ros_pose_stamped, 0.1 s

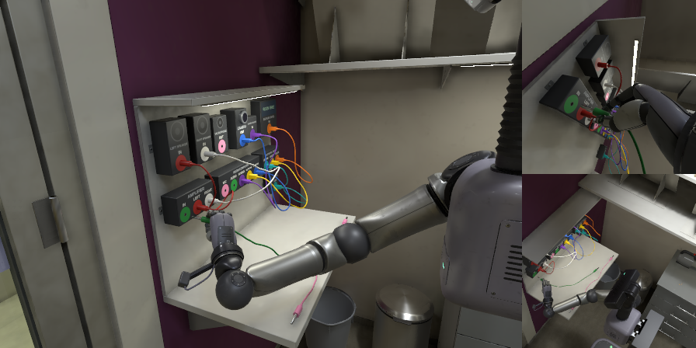R 603 -2 218, 76 -61 -23, 1 -34 94, 3, tips 13 28 105, 13 50 106, 5 38 54, -8 35 48. Base. Camera 192 539 534, 43 -85 -30, -90 -44 -4
pose: {position: {x: 0.6033, y: -0.0022, z: 0.2180}, orientation: {x: 0.744, y: 0.244, z: 0.342, w: 0.519}}
gripper: {position: 0.0029}
thumb: {thumb_x: 0.0129, thumb_y: 0.0285, thumb_z: 0.1050}
index: {index_x: 0.0130, index_y: 0.0500, index_z: 0.1060}
middle: {middle_x: 0.0053, middle_y: 0.0379, middle_z: 0.0540}
ring: {ring_x: -0.0083, ring_y: 0.0354, ring_z: 0.0482}
base: {forward: 0.0000, left: 0.0000, turn_left: 0.000}

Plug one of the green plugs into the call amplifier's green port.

pose: {position: {x: 0.6051, y: -0.0029, z: 0.2181}, orientation: {x: 0.743, y: 0.240, z: 0.341, w: 0.523}}
gripper: {position: 0.0000}
thumb: {thumb_x: 0.0141, thumb_y: 0.0384, thumb_z: 0.1021}
index: {index_x: 0.0146, index_y: 0.0395, index_z: 0.1024}
middle: {middle_x: 0.0052, middle_y: 0.0378, middle_z: 0.0542}
ring: {ring_x: -0.0083, ring_y: 0.0356, ring_z: 0.0488}
base: {forward: 0.0000, left: -0.0002, turn_left: 0.000}
